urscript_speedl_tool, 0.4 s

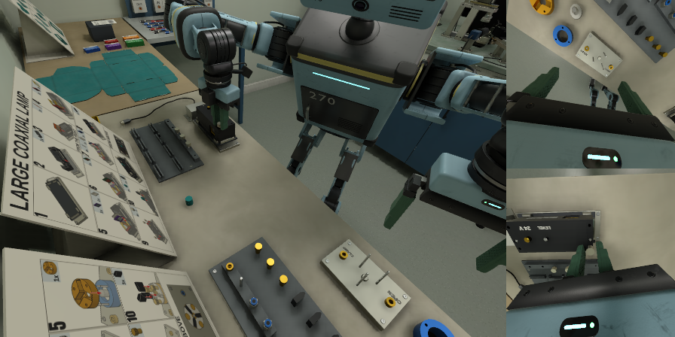R -71 408 596, 0 100 1, 73 0 -68, 21. L 275 300 177, 0 100 0, -85 0 52, 110. Base. Camera 1349, 4 70 71, 100 -6 0

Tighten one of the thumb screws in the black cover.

speedl(in_tool([0.000, -0.001, 0.000, 0.01, 0.00, -2.22]), a=5) # right
rq_move(206) # right
speedl(in_tool([0.000, 0.000, 0.000, 0.00, 0.00, 0.00]), a=5) # left
rq_move(0) # left
set_base([0.000, 0.000, 0.000])
